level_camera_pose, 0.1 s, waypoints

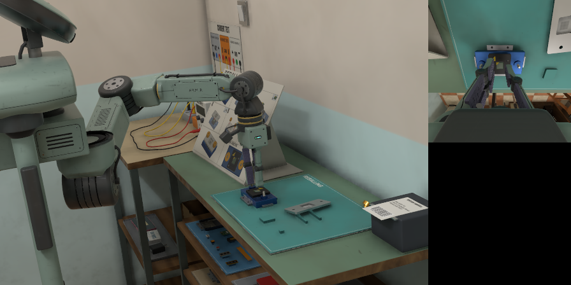R 50 573 1632, 1 100 0, 32 0 -95, 22. Camera 638, -3 27 96, 99 11 0
R513643658501600500532500405022

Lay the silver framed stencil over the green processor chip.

R513641658509599504533501406062
